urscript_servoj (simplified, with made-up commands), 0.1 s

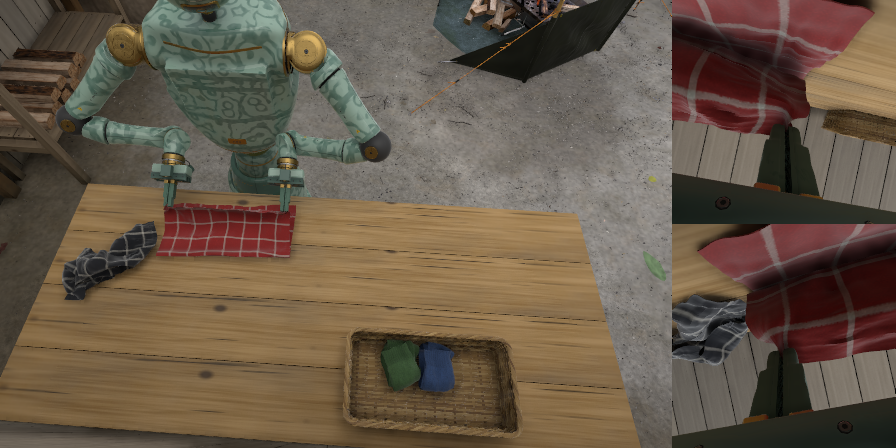R joints 43 52 -105 134 -9 -110 138, 390 -190 867, 93 0 -37, 0 100 0, 2. L joints 53 45 -117 134 1 -124 150, 381 175 867, 93 1 -37, -1 100 0, 2. Torso joints 328. Base. Camera 988 364 1900, -48 -2 -88, -6 100 1
right: servoj([0.7539, 0.8991, -1.8276, 2.3433, -0.1609, -1.9229, 2.4076])
right: rq_move(251)
left: servoj([0.9165, 0.7884, -2.0381, 2.3401, 0.0234, -2.1678, 2.6178])
left: rq_move(251)
set_torso([0.328])
set_base([0.000, 0.000, 0.0000])

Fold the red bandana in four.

right: servoj([0.6958, 0.8801, -1.8664, 2.2736, -0.2686, -1.9471, 2.4732])
right: rq_move(253)
left: servoj([0.8058, 0.7706, -2.0249, 2.2633, -0.0934, -2.1887, 2.6396])
left: rq_move(252)
set_torso([0.329])
set_base([0.000, 0.000, 0.0002])
